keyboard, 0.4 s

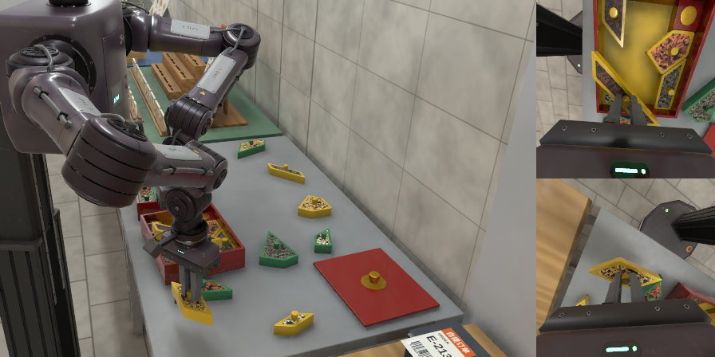R -125 682 864, 0 100 0, -82 0 57, 14. L -175 684 1102, 0 100 0, 91 0 42, 14. Base. Camera 795, 2 44 90, 100 -4 0

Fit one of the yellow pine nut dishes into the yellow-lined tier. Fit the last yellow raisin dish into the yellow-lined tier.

R> x14 L> d1 f2 w5 k1 x14
